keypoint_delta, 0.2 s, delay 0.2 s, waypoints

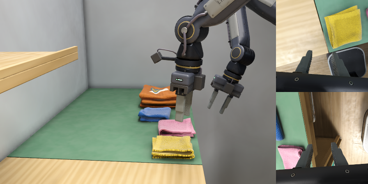R 299 351 1090, -39 92 2, 91 39 -12, 41. L 116 255 745, -7 100 4, 47 0 88, 43. Base. Camera 1192, 0 25 97, 100 2 0

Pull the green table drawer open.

R526545542461463497449486499 L500500500500500501500500500 B499501500
